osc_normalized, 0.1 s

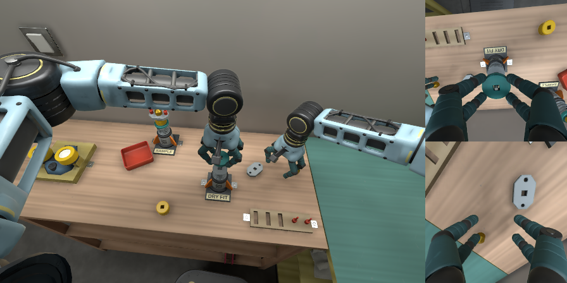R 505 -161 907, 0 0 -100, 67 75 0, 57, tips 19 -37 131, 19 37 131, -19 36 131, -19 -37 131. L 428 36 1024, 2 0 -100, 3 100 0, 32, tips 19 24 130, 19 -24 131, -19 -24 130, -19 25 130. Base. Camera 129 11 1482, 60 9 -79, 15 -99 0

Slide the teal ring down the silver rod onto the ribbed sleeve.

[0.000, 0.000, 0.000, 0.000, 0.000, 0.000, -0.03, 0.000, 0.000, 0.000, 0.000, 0.000, 0.000, 0.000, 0.000, 0.000, 0.000, 0.000, 0.000, -0.001, -0.005, -0.020, 0.000, 0.000, 0.000, 0.70, 0.000, 0.000, 0.000, 0.000, 0.000, 0.000, 0.000, 0.000, 0.000, 0.000, 0.000, 0.000, 0.000, 0.000, 0.000]
